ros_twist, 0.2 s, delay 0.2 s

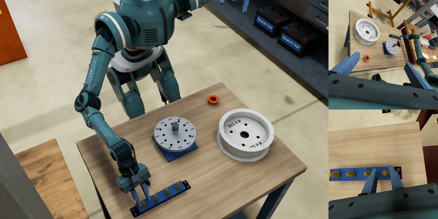R 611 -514 67, 55 -3 -84, -5 -100 1, 28. L 326 237 429, 49 -64 -59, -49 -76 43, 110. Base. Camera 1050 -805 1137, -50 44 -75, 66 75 0

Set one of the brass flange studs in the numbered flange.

right_twist: {linear: {x: -0.001, y: -0.003, z: -0.026}, angular: {x: 0.00, y: 0.00, z: 0.00}}
right_gripper: {position: 0.028}
left_twist: {linear: {x: 0.000, y: 0.000, z: 0.000}, angular: {x: 0.00, y: 0.00, z: 0.00}}
left_gripper: {position: 0.110}
cmd_vel: {linear: {x: 0.000, y: 0.000}, angular: {z: 0.00}}
